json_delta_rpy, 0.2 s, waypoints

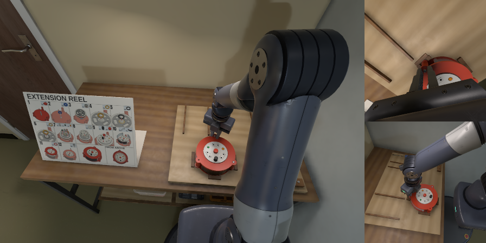R 456 48 881, 1 0 -100, -46 -89 -1, 14. Base. Camera 17 159 1511, 62 5 -78, 7 -100 0

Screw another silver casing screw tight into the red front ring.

{"arm": {"position": {"x": 0.2, "y": 0.4, "z": -0.5}, "rotation": {"roll": 0.0, "pitch": -0.2, "yaw": 27.5}}, "base": {"forward": -0.1, "left": 0.0, "turn_left": 0.0}}
